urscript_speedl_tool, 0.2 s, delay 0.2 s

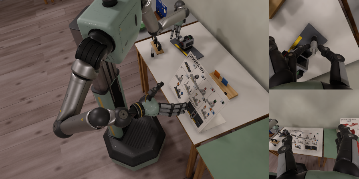R 65 772 545, 83 23 50, 52 0 -86, 126, tips 0 -75 145, 23 74 147, 0 74 147, -23 74 147. L 216 1209 1483, -2 100 -1, 41 2 91, 21, tips 0 20 145, 23 -102 129, 0 -19 146, -23 -100 131. Base. Camera 2082, -9 79 61, 99 11 0

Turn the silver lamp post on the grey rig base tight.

speedl(in_tool([0.000, 0.000, 0.000, 0.00, 0.00, 0.00]), a=5) # right
rq_move(0) # right
set_thumb([0.000, 0.000, 0.000]) # right
set_index([0.000, 0.000, 0.000]) # right
set_middle([0.000, 0.000, 0.000]) # right
set_ring([0.000, 0.000, 0.000]) # right
speedl(in_tool([0.001, 0.002, 0.001, -0.02, 0.05, 2.18]), a=5) # left
rq_move(255) # left
set_thumb([0.000, -0.071, -0.047]) # left
set_index([0.000, 0.010, 0.005]) # left
set_middle([0.000, 0.096, -0.074]) # left
set_ring([0.000, 0.025, 0.025]) # left
set_base([0.000, 0.000, 0.00])
